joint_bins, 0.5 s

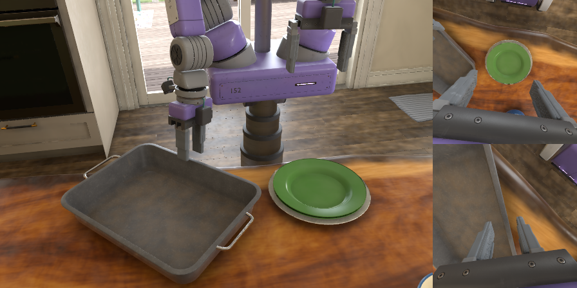R joints -5 31 -20 123 -44 20 -17, 408 -266 89, 13 -10 -99, -71 69 -16, 41. L joints -28 30 0 94 -18 63 36, 444 -1 286, 5 -6 -100, 3 100 -6, 94. Torso joints 210. Camera 1096 -264 550, -83 7 -55, 11 99 -5

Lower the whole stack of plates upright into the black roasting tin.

133 113 154 114 183 156 144 152 171 129 134 152 137 66 77 211 128
